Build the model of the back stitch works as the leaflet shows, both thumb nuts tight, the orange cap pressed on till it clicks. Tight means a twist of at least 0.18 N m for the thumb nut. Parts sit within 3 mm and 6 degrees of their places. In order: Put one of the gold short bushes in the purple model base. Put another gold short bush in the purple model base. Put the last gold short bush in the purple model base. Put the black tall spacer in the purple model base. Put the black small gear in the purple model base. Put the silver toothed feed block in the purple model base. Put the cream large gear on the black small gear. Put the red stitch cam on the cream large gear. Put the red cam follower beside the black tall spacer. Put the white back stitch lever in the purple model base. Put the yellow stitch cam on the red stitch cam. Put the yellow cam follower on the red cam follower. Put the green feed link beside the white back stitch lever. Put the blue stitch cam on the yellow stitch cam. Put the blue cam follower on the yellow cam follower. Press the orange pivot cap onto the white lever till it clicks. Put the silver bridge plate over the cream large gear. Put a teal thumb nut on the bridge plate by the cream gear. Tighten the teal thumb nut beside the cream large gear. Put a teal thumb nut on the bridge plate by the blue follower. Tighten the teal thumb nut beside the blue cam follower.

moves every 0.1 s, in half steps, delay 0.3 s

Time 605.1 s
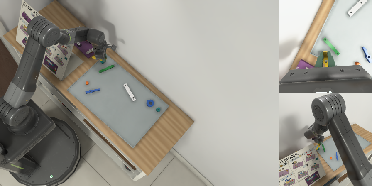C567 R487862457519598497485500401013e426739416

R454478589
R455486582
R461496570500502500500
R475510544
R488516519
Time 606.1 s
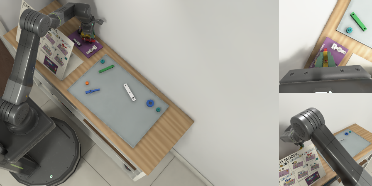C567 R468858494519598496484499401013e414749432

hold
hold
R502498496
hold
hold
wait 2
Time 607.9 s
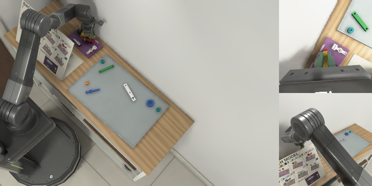C567 R468860494519598497484500401013e414749433

R500518497
R500510497
hold
hold
R500508497
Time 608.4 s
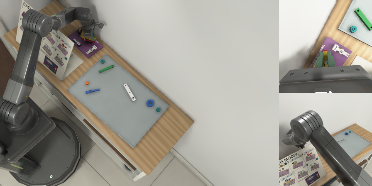C567 R468866494519598497485500401013e415752435

R500516497
R500518497
R500514497500500500510
R500506497500500500509
hold
hold
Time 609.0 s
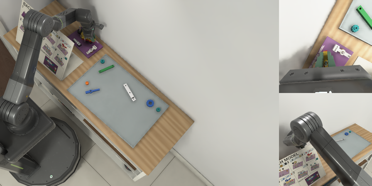C567 R468869494519598497485500401013e416754436

hold
hold
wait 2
R499486499
R502474496
R512464475501490499500
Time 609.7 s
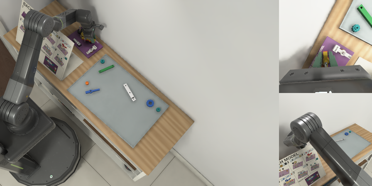C567 R468870493519598497484500401022e416755436

R524466449500478500508
R534480428500470503500
R542498416500466506500
R545508410499466514500
R542512410498466521500
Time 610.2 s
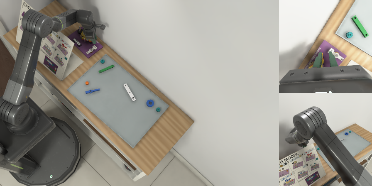C567 R472863487519598499495500400022e417748431

R542514410495466521500
R542514413495466518500
R539518415497466511500
R537522422498468504500
R527524440497476500500
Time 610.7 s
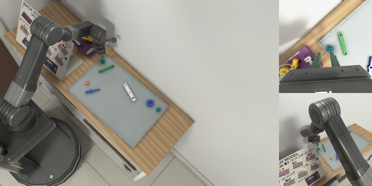C567 R484866463504600501527500404030e429743420

R516526461499484499500
R508522482500492500500
R503514494
hold
hold
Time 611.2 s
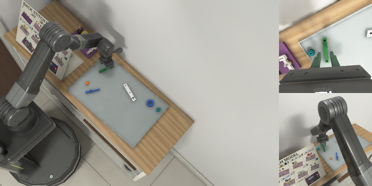C567 R491873447500600500548500412030e438745414

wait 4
R497500500
hold
R497498500
hold
hold
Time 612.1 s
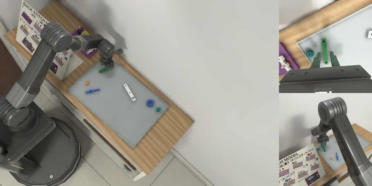C567 R491874447500600500549500413030e439746414

R499508499
R497518500
R497522500
R499520499
R499512499
hold
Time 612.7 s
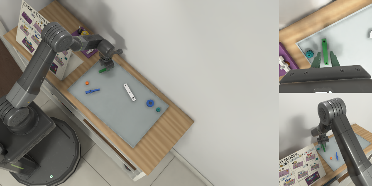C567 R491876447500600500549500413030e439747415

hold
R499498499500498500470
hold
hold
hold
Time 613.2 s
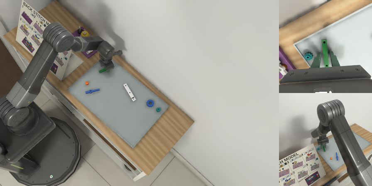C567 R491879447500600500549500413030e440749416

hold
hold
hold
hold
R497486500500506500500
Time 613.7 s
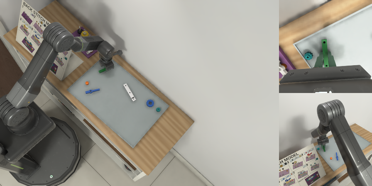C567 R491879447500600500549500413015e440749416

R493472504500512500500
R472460520500530500500
R453458538500550500500
R435464551499562499500
R427474559500566500500
R423480564500568500500
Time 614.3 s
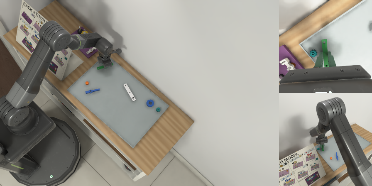C567 R487873450500600500534500406015e437746415

R422482563501568501500
R424484562501568501500
R425486560500568500500
R429492559500566500500
R437500550501558501500
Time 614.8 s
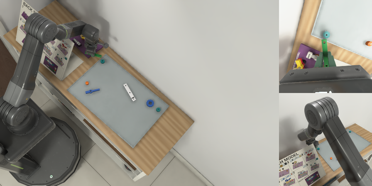C567 R467867467500600500472500404015e423741421

R459512532501536501500
R482518513500518500500
R494512503
hold
hold
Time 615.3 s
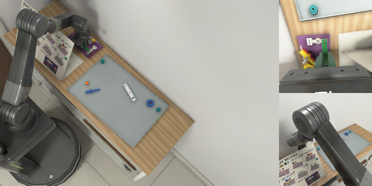C567 R452867480500600500431500428015e413743427

hold
R500500497
hold
R502500496
hold
hold
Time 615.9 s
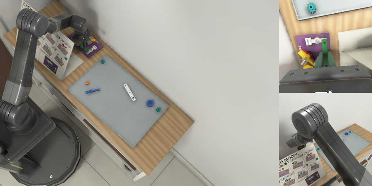C567 R452869480500600500430500429015e413744429

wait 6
R500502497
R500506497
R500510497
R500512497
R500508497
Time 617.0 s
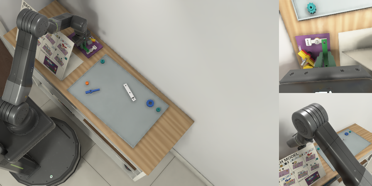C567 R452869480500600499430500429015e413744429

hold
hold
hold
R499498499
hold
R499496499
